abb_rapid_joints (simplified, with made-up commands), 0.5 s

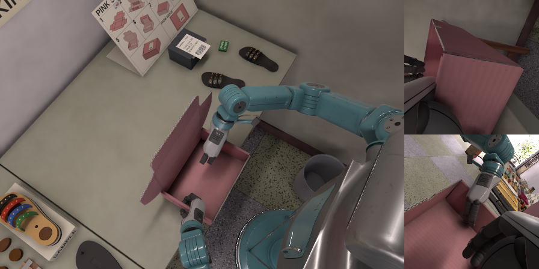R joints 53 26 -44 101 72 -82 -42, 470 -61 902, 10 2 -99, -5 100 2, 24, tips 15 27 125, 21 67 125, 4 66 125. L joints 18 32 -31 120 41 -60 -57, 460 122 824, 57 4 -82, -6 100 1, 8, tips 15 -35 124, 21 -58 125, 4 -59 125. Torso joints 286. Base. Camera 318 219 1818, 22 -32 -92, -85 -53 -1
T_ROB_R: MoveAbsJ [52.9,25.9,-44.1,100.9,72.3,-81.6,-42.0], v10, fine, tool0;
T_ROB_R: g_MoveTo 24.3;
T_ROB_R: Set_thumb [15.3,27.3,124.6];
T_ROB_R: Set_index [21.2,66.7,125.4];
T_ROB_R: Set_middle [3.8,66.4,125.4];
T_ROB_L: MoveAbsJ [18.4,32.1,-30.5,119.5,40.7,-59.7,-57.0], v10, fine, tool0;
T_ROB_L: g_MoveTo 8.1;
T_ROB_L: Set_thumb [15.1,-35.1,123.6];
T_ROB_L: Set_index [21.0,-57.7,124.6];
T_ROB_L: Set_middle [4.5,-58.8,124.8];
Set_torso [285.9];
Set_base [0.0,0.0,0.0];

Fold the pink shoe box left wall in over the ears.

T_ROB_R: MoveAbsJ [48.5,35.4,-38.7,107.3,75.3,-78.8,-48.8], v150, fine, tool0;
T_ROB_R: g_MoveTo 24.8;
T_ROB_R: Set_thumb [14.7,27.2,124.3];
T_ROB_R: Set_index [21.5,67.3,125.1];
T_ROB_R: Set_middle [3.9,66.6,125.5];
T_ROB_L: MoveAbsJ [18.1,32.2,-30.6,119.5,40.5,-59.3,-57.2], v10, fine, tool0;
T_ROB_L: g_MoveTo 4.3;
T_ROB_L: Set_thumb [16.0,-38.5,122.8];
T_ROB_L: Set_index [20.9,-56.9,124.1];
T_ROB_L: Set_middle [4.5,-58.7,124.8];
